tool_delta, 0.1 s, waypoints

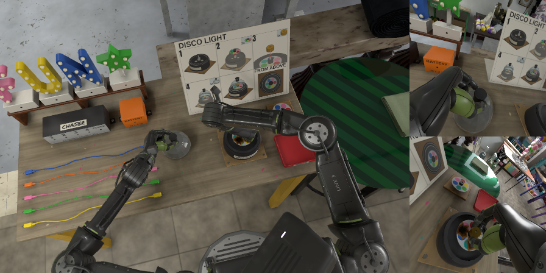R 97 987 454, 0 100 1, 99 0 12, 20, tips 15 30 124, 24 64 125, 6 65 125, -10 40 66, -21 39 60. L -154 990 440, 70 61 38, 48 0 -88, 10, tips 16 -29 124, 16 -63 126, 6 -45 63, -10 -43 56, -22 -42 51. Base. Camera 1084, -4 91 41, 100 4 0

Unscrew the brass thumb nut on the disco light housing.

R500500500501500423482t501519494i498488497m499490497r500500495l501501495 L499500500500500500490t501489497i501510497m500500500r500500500l500500500 B500500500
